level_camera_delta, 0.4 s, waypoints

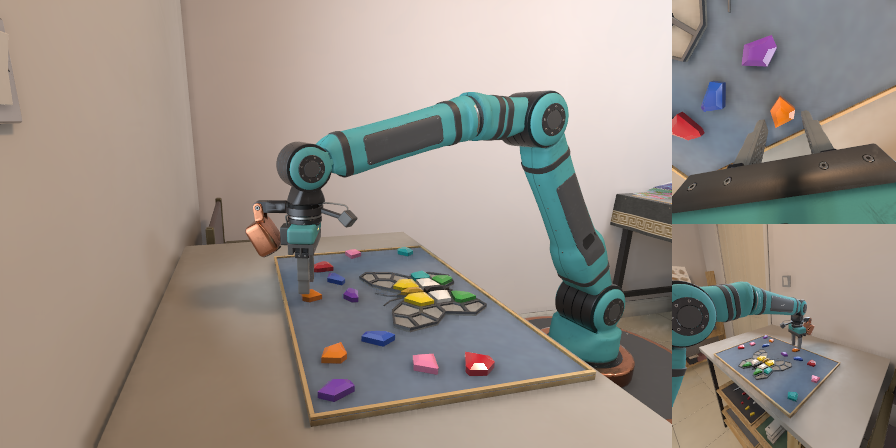R -58 310 731, 0 100 0, -8 0 -100, 48. Camera 355, 0 26 97, 100 0 0

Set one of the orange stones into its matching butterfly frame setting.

R501518499500500500500
